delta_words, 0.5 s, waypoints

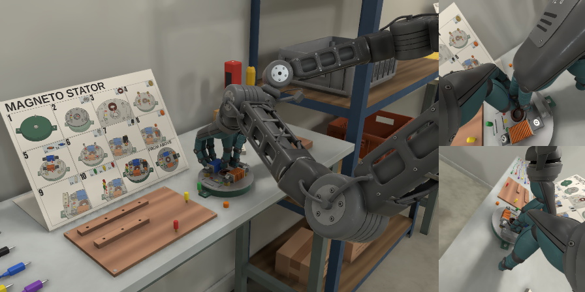R 79 478 996, 0 100 0, -79 0 -61, 86, tips 15 -4 125, 24 97 125, 6 98 125, -10 40 66. L -1 480 967, 6 100 6, 73 0 -68, 19, tips 15 -29 124, 20 -63 125, 4 -64 125, -12 -63 121. Base. Camera 529, 0 41 91, 100 -1 0

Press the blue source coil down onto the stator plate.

R left 1 down 16 tipaway 0 close 1t500500500m500500500r500500500 L right 0 tipaway 0 close 15t500482495i500511497m500505498r501504499
